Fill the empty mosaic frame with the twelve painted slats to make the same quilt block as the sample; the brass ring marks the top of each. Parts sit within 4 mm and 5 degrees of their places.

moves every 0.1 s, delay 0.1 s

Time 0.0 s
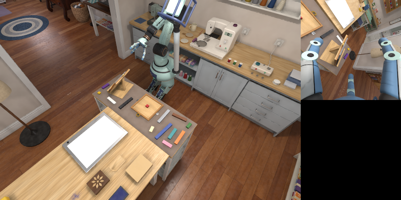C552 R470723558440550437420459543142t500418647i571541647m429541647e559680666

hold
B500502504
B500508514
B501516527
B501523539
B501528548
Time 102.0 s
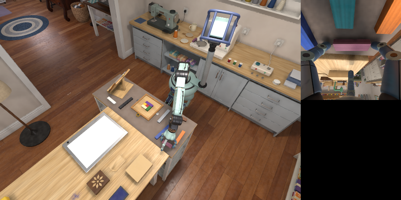C552 R534813385475590463547478414102t500441646i551529646m448530647e564725488

Rt500507500i495497500m509494500
Rt500492500i501500500m504498500
Rt500494500i499498500m501500500
Rt500500501i494496500m504498499
Rt500508500i489494500m508495499
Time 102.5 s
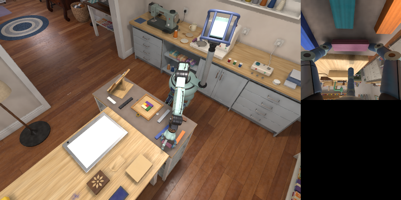C552 R534813385475590463547478414093t500440647i547527646m457525647e564725488

Rt500509500i490494500m508495499
Rt500509500i491493500m507496500
R500499500i493491499
R500494500
R500487501
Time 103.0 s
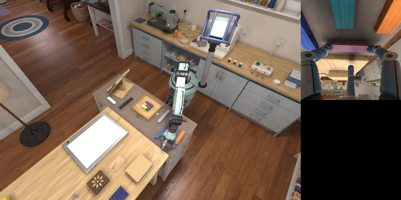C552 R534812385475590463547478414082t500443647i542528647m466520646e564725488

R500480503500502500500
R499475508500505500500
R497478518500511500500i494490499
R494484529500519500500
R493491540500526500500
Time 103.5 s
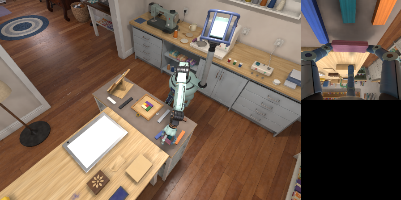C552 R533801392469589467532477408082t500443647i542527647m466520646e566716494

R491497548500530500500
R490500551501532500500
R490500552501533500500i495490499
R490500551501533500500
R490501551501533500500
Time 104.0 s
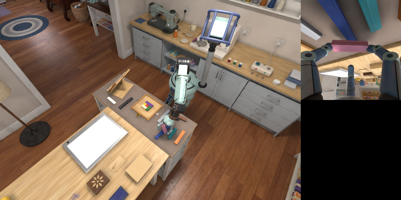C552 R527800420456589490475477406082t500443647i543527647m466520646e566704504

R490501552501533499500
R489501553501534499500
R489501552501534500500
R489501551501533500500
R490502547501530499500
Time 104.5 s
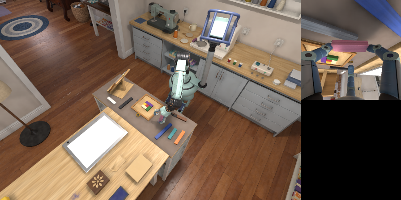C552 R522800446458589514429477433082t500443647i544527647m466520646e565700510

R491503541501527499500
R493503529501519500500
R496502516501511500500
R499501507
hold
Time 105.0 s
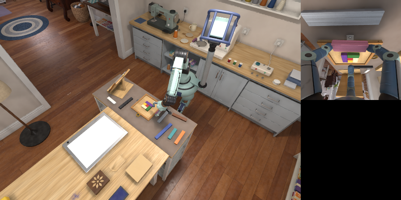C552 R519801463466590529410477463082t500443647i544527647m466520646e562697514

hold
hold
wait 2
B500498500
B500493500
R499500501 B500487500
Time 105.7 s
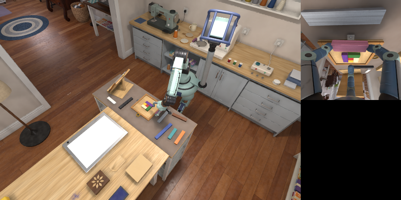C552 R518802464466589529410478463082t500443647i544527647m466520646e561697515

B500481500
B500477500
B500473500
B500470500
B500467500
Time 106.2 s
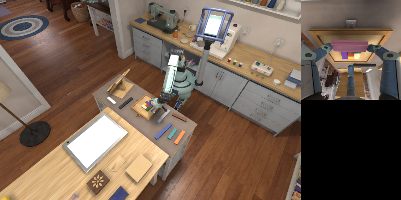C552 R508802472466589529410478463082t500443647i544527647m466520646e551697524

B500464499
B500463499
B500463500
B500464500
B500466500
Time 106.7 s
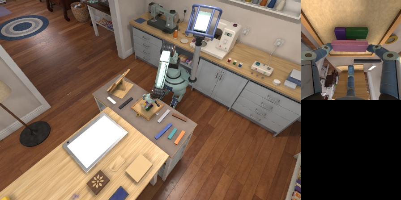C552 R493802486466589529410478463082t500443647i544527647m466520646e536697537

B500469500
B500472500
B500475500
B500479500
B500484500
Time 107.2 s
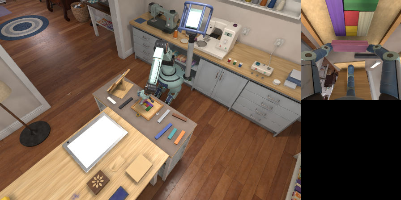C552 R482802495466589529410478463082t500443647i544527647m466520646e524697546

B500489500
B500494500
hold
hold
hold
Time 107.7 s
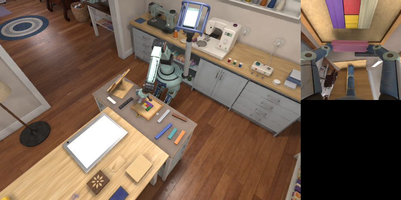C552 R480802497466589529410478463082t500443647i544527647m466520646e522697548

hold
R500501500
R502506495501499499500
R504511492502498499500
R503512493
